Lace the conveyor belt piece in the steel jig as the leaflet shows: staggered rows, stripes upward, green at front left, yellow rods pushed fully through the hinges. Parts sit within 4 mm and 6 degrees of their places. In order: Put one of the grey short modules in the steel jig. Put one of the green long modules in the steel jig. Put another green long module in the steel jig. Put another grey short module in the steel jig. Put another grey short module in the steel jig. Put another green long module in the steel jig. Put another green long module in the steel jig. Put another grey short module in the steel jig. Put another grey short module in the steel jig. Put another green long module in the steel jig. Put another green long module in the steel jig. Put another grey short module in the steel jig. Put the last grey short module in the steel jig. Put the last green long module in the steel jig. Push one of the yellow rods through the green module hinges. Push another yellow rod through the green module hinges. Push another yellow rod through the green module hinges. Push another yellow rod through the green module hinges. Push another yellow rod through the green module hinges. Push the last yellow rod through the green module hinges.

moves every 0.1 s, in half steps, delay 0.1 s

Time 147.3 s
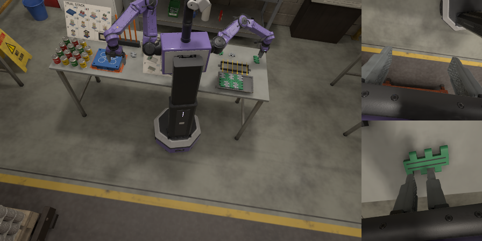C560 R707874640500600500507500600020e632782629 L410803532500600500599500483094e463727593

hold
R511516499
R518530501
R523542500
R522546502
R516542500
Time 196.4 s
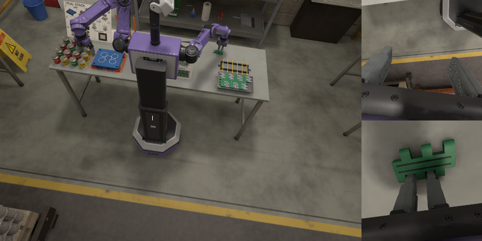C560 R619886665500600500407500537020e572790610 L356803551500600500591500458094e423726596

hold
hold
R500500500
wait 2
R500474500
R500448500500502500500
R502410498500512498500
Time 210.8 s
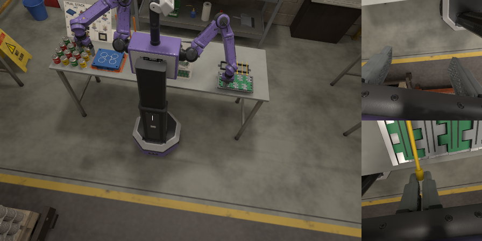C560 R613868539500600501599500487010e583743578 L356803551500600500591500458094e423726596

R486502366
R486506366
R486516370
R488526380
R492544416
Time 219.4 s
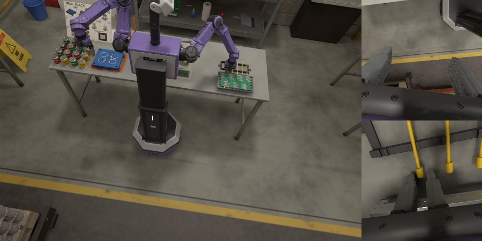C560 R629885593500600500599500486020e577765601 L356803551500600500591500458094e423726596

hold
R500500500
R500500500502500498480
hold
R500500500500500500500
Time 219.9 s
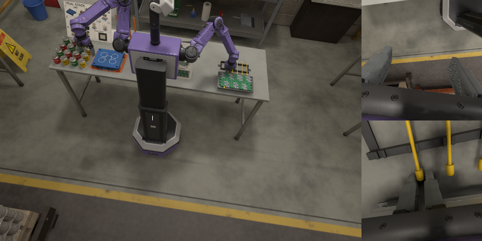C560 R629887594500600501599500486010e578765601 L356803551500600500591500458094e423726596

hold
hold
hold
R500498508
R502494516
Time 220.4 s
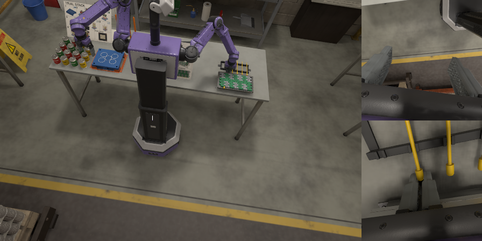C560 R629887594500600500599500486010e578766601 L356803551500600500591500458094e423726596

R502488520
R502480518
R502458512e478480506
R500436504
R498420480
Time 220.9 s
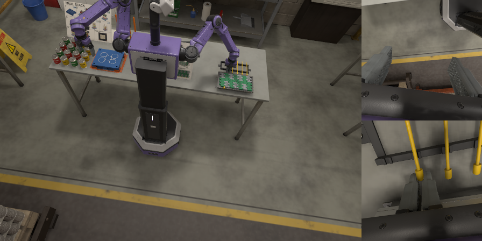C560 R630882597500600500599500486010e576764602 L356803551500600500591500458094e423726596

R494416452
R490434416
R488460390e508454462
R486482374e524468458
R484494368e534476454
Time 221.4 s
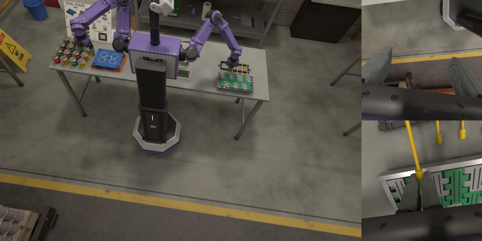C560 R628868583500600501599500486010e572752598 L356803551500600500591500458094e423726596

R484498366e540480448
R484500366e544484444
R484500366e544490442
R482500366e546494440
R482502364e546498438
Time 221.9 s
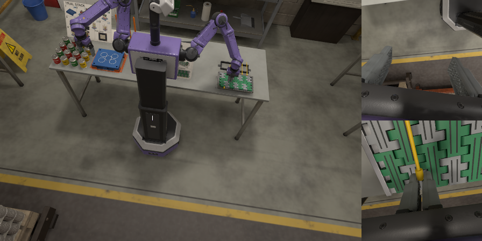C560 R625868555500600501599500486010e581748586 L356803551500600500591500458094e423726596

R484500366e546502436
R484500366e544508436
R484500366e544512434
R484502366e544520434
R484506368498498500500e544526432
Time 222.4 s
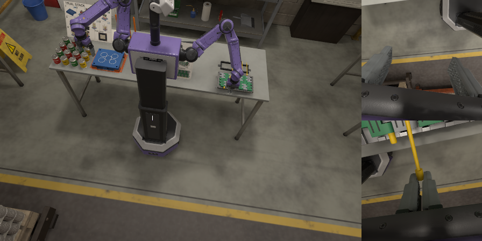C560 R622868526500600501599500486010e591748572 L356803551500600500591500458094e423726596

R486516372e546538430
R486528382
R490544416
R494554454
R500550488
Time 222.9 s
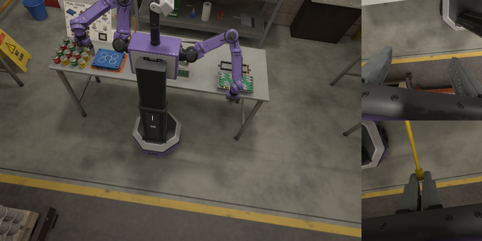C560 R619873502499600500599501487010e600756558 L356803551500600500591500458094e423726596

R500538506
hold
R500510506
R500502502
hold
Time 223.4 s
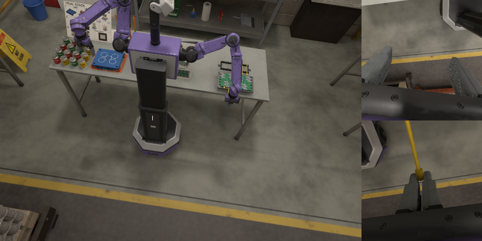C560 R619879503500600500599500487010e603760554 L356803551500600500591500458094e423726596

hold
hold
R500500502
R500500506500502500500
R500500510
R502500512502504500500
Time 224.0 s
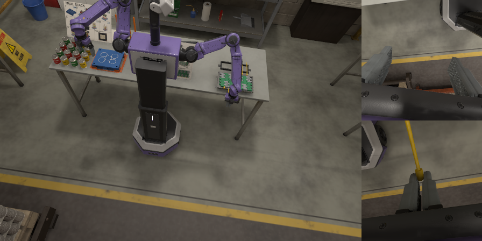C560 R619879503500600500599500486010e603760554 L356803551500600500591500458094e423726596

R502500514
R502498512
R502498512
R502498510
R502500510
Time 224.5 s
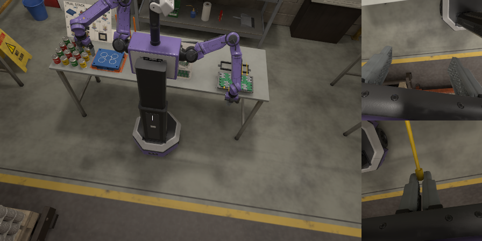C560 R620879506500600501599500485010e602759555 L356803551500600500591500458094e423726596

R500500510
R500500510
hold
hold
R500500500
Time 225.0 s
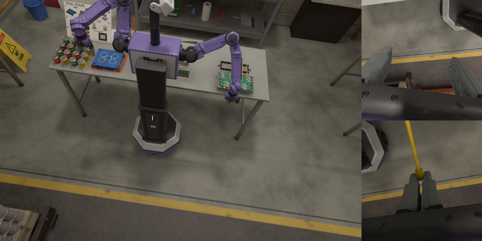C560 R620879508500600501599500485010e602759556 L356803551500600500591500458094e423726596

hold
hold
R502500520
R506500542
R508500560
R508500568
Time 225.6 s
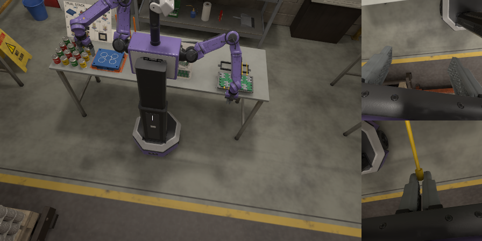C560 R621879511500600501599500485010e601758557 L356803551500600500591500458094e423726596

R508500570
R508500570
R510498570
R510500570
R510500570
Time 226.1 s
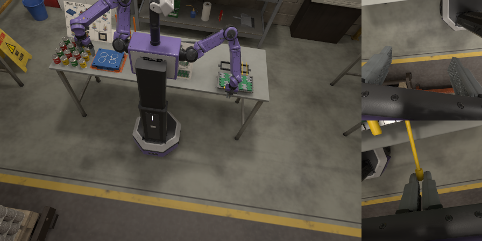C560 R622879526500600501599500485010e598754564 L356803551500600500591500458094e423726596

R510500568
R508500560
R508498550
R504500538
R504500528
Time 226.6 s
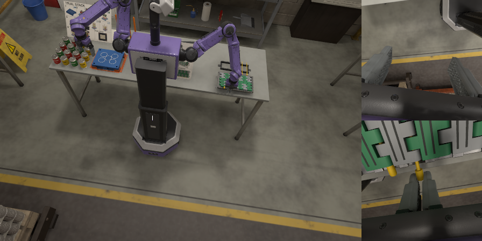C560 R624879539500600500599500485010e595753570 L356803551500600500591500458094e423726596

R502500516
hold
hold
hold
R500500500500500498510
hold
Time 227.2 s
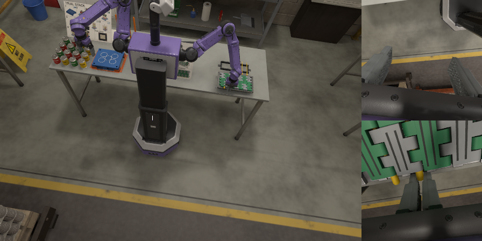C560 R625879542500600501599500485010e594753572 L356803551500600500591500458094e423726596

hold
hold
hold
hold
R500478500
R500454502
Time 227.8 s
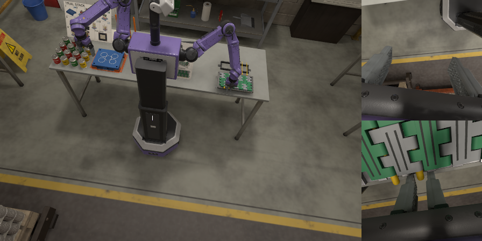C560 R625879542501600501599500485020e593752572 L356803551500600500591500458094e423726596

R502426512e452464540
R506416528500498502500
R516430558
R526454590
R534480612
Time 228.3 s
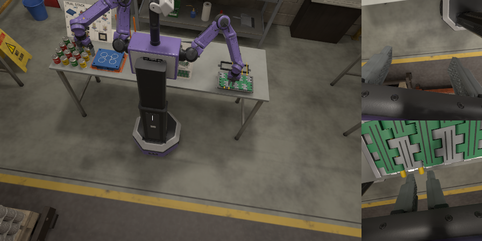C560 R627864550500600501599500486020e583746581 L356803551500600500591500458094e423726596

R538494620
R538500624
R536500624500500500500e476528552
R536500624e478532550
R534504620
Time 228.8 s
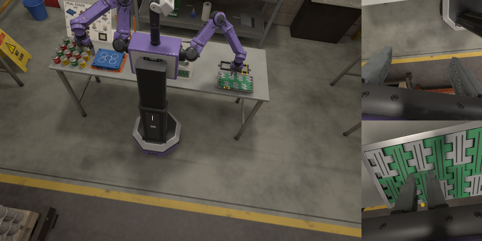C560 R634864573500600500599500486020e578749590 L356803551500600500591500458094e423726596

R532518612500498500500
R528532596
R520542566
R510544534
R504532512
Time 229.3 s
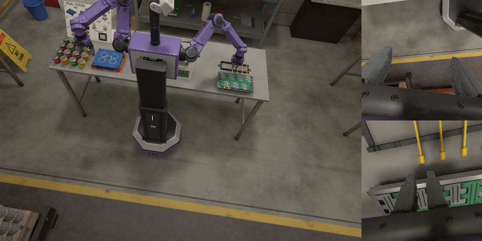C560 R640870594499600499599501487020e578759598 L356803551500600500591500458094e423726596

hold
hold
hold
hold
R500518494
R500536490
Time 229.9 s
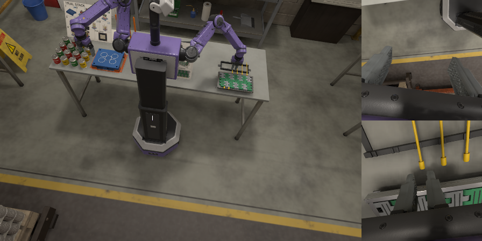C560 R640872594500600500599500487020e578760598 L356803551500600500591500458094e423726596

R500550488
R502550488e518534502
R500544494
R500538496
R498534498
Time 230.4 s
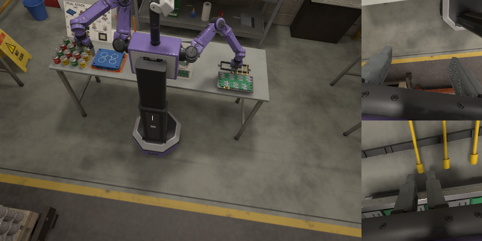C560 R640881592499600500599500486020e582766598 L356803551500600500591500458094e423726596

R498530498
R500520498
hold
hold
R500500500
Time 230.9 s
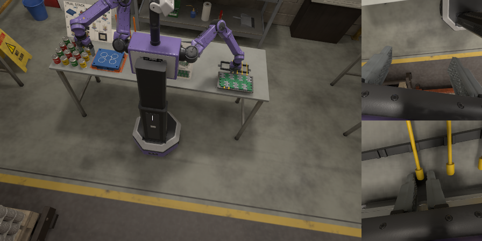C560 R640886592500600500599500487020e584770598 L356803551500600500591500458094e423726596

R500500500500500498480
hold
hold
hold
hold
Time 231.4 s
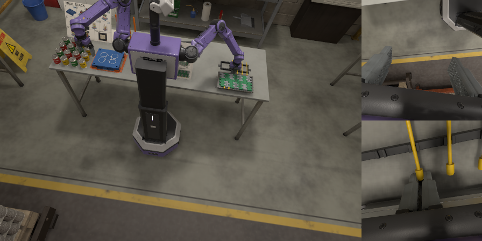C560 R640886592501600500599499487010e584769598 L356803551500600500591500458094e423726596

hold
R500498508
R502496516
R502488520
R502480518
R502458512
R500436504
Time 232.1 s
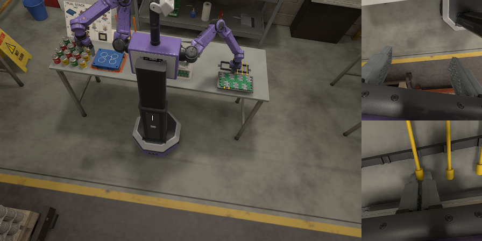C560 R640885595501600500599499487010e582769599 L356803551500600500591500458094e423726596

R496420482500500502500
R494416452
R490434416e492444472
R486458390e506454464
R484482372e518466458
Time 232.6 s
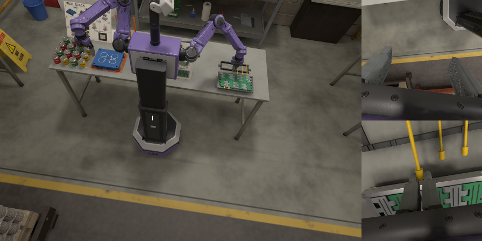C560 R640870589500600500599500487010e579758596 L356803551500600500591500458094e423726596

R484494368e528474452
R482500366e532480450
R482500366e534484446
R480500366e536488444
R482500366e538492440
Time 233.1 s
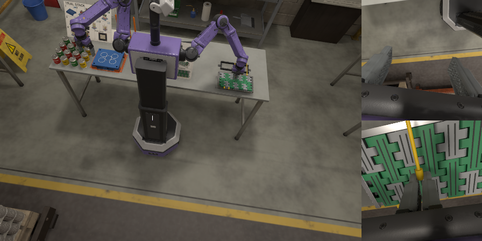C560 R636868559500600500599500487010e586751584 L356803551500600500591500458094e423726596

R482500366500500500500e538498440
R484500366
R482500366
R482500368
R482502366
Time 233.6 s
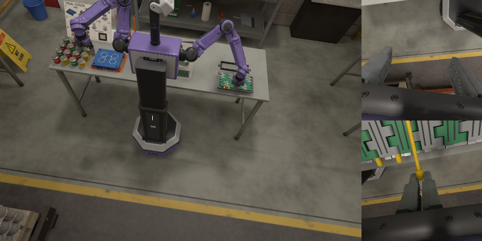C560 R633868533500600501599500487010e592751573 L356803551500600500591500458094e423726596

R482506368
R484516372
R484528382
R490544416
R494554454
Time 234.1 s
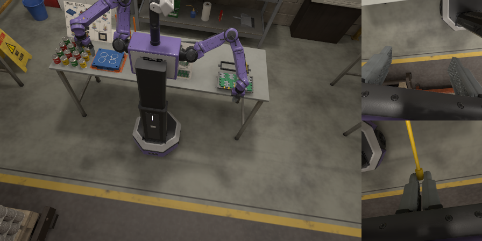C560 R630870506500600501599501487010e600756558 L356803551500600500591500458094e423726596

R500550488
R500538506
R502520510
hold
R500502502
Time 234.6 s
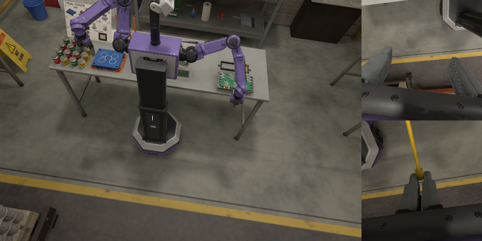C560 R629879501500600500599500487010e604762552 L356803551500600500591500458094e423726596

hold
hold
hold
R500500502
R502498506498500500500
R502498510
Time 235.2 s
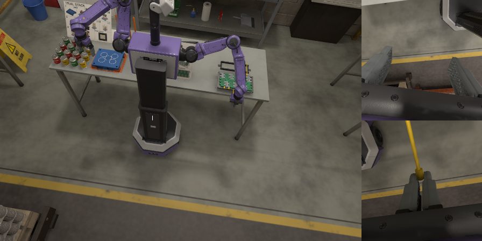C560 R629879501500600500599500487010e604762552 L356803551500600500591500458094e423726596

R502498512
R500500512
R500500512
R502500510
R502500510
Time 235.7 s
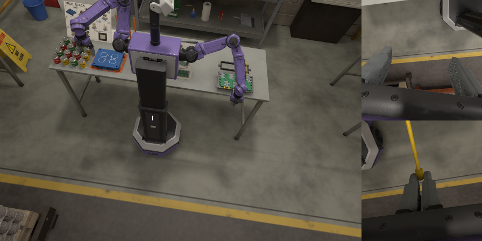C560 R629879504500600499599500487010e603762553 L356803551500600500591500458094e423726596

R502500510
R500500512
R500500510
hold
hold
